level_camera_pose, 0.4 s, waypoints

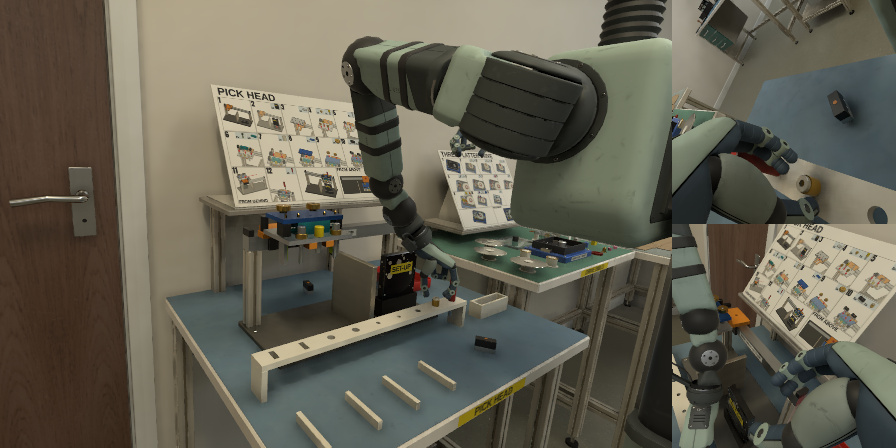R 310 3 899, -23 82 -53, -91 1 41, 35, tips 12 15 104, 20 63 105, 5 64 105, -9 34 55. L 237 307 785, 0 100 0, -100 0 -9, 33, tips 12 -16 104, 20 -62 105, 6 -61 106, -9 -34 55. Base. Camera 401, 1 21 98, 100 -5 0
R578501475477582447409501541035t500500500i500500500m500500500r500500500 L559577446500600500400500491033t500500500i500500500m500500500r500500500 B500500500

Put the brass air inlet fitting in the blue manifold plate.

R577501475477582447409501541036r500500499 L559581446500600500401500490020t500494499i500504499m500505499
